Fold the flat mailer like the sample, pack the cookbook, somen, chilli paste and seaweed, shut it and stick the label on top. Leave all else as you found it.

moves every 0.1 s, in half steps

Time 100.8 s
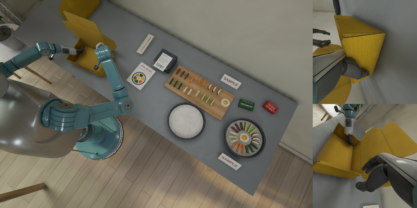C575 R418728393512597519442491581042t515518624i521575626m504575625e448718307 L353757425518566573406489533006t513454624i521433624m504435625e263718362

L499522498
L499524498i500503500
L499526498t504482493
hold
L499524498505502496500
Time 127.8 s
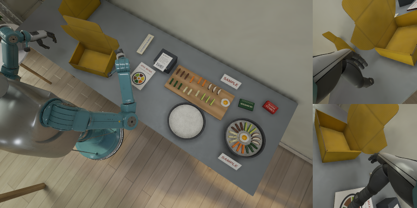C575 R444736376499600505470495595096t515470612i521624611m504624612e455717287 L323729415503600504435506424042t515481624i521425625m504424625e269726352

R548538491499462498500t500504503i500496503m500498502
R548536491499462498500t500510505i500492504m500496502
R548536491500462500500t500512506i499491504m500495502
R547536493500462500500t500495497i500504498m500502499
R547536493499462498500m500505499
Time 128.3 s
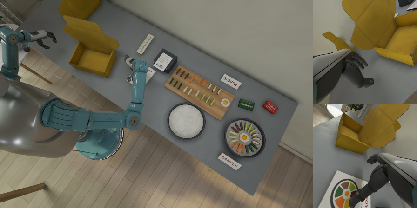C575 R456746374497600503440495580096t515479617i521616615m504620615e460713288 L323729415503600504435506424042t515481624i521425625m504424625e269726352

R548536494499462498500
R542532493499468498500
R532524493499474498500
R521516495499484498500
R509508498500492500500
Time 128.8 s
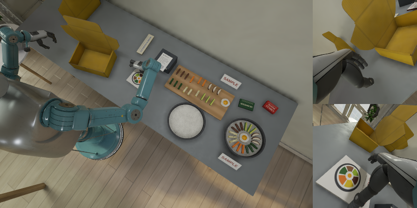C575 R466753373497600502421496562096t515470612i521623612m504625614e462709295 L323729415503600504435506424042t515481624i521425625m504424625e269726352

R503502500
hold
hold
hold
R498520497
R495538494
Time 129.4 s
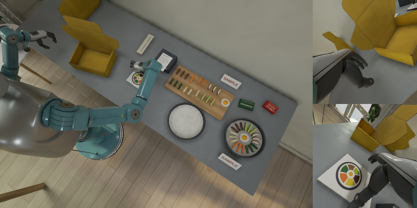C575 R466756372497600502421496561096t515470612i521623612m504625614e461709295 L323729415503600504435506424042t515481624i521425625m504424625e269726352

R496548495
R499546498
R499538498
R499524498500500497500
R500512500
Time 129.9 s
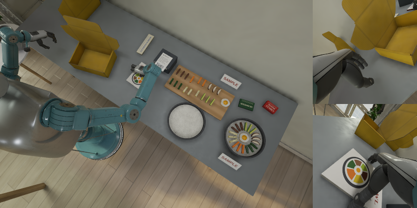C575 R465765372498600502421497561096t515470612i521623612m504625614e459712295 L323729415503600504435506424042t515481624i521425625m504424625e269726352

R500504500500500500500
hold
hold
Rt500504502i500496503m500494504
hold
Rt500503502i500496503m500494504
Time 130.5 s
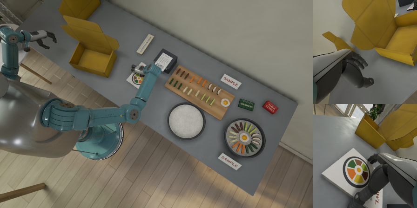C575 R465765372497600502421497561096t515472613i521620614m504620617e459712295 L323729415503600504435506424042t515481624i521425625m504424625e269726352

Ri500497503m500495504
Ri500497503m500495504
Rt500501501i500496503m500494503
R500502500t500504503i500494504m500493504
Rt500504503m500493504
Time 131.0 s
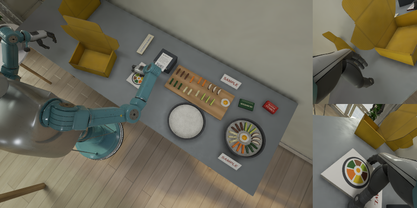C575 R465765372497600503421496561096t515475615i521616619m504616621e459712295 L323729415503600504435506424042t515481624i521425625m504424625e269726352

Rt500505503i500499500m500493503
Rt500501500m500491503
Rt500499499m500490503
Rt500503501i500496502m500495501
Rt500509504i500493503m500494501
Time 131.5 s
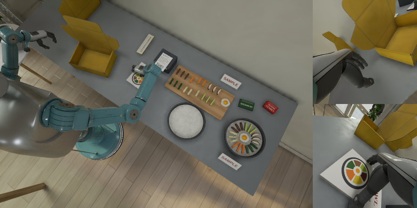C575 R465764372497600503421495561096t515475616i521615619m504614623e459712295 L323729415503600504435506424042t515481624i521425625m504424625e269726352

Rt500514505i500490504m500492501
Rt500514505i500490504m500491502
Rm500491502
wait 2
R502498499
R498484497
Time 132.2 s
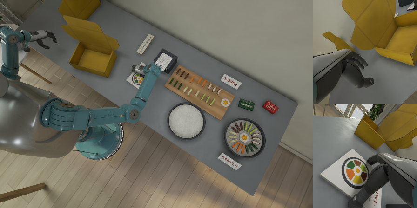C575 R465764372497600502421496561096t515478618i521614620m504614622e459712295 L323729415503600504435506424042t515481624i521425625m504424625e269726352

R484464492
R472444489
R473422490
R481404494
R484396499
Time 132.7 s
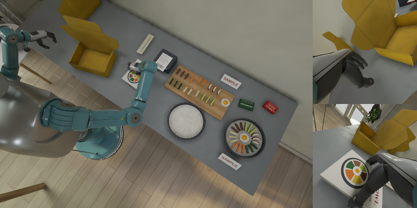C575 R460748370498600502421497561096t516478618i521614620m504614623e462710290 L323729415503600504435506424042t515481624i521425625m504424625e269726352

R481402504500502500500e514482509
R478430507501512502500t498512504m500491502
R476460508501526502500
R474480509501534502500
R473486510501536502500
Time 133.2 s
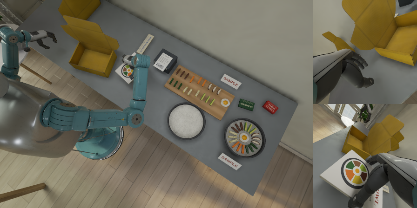C575 R455732371498600503431496572096t515478618i521614620m504613623e464708289 L324729415503600504435506424042t515481624i521425625m504424625e269727352

R468490511501536502500
R467492512500536500500
R464494512500536500500
R464496512501536502500
R463496510501536502500
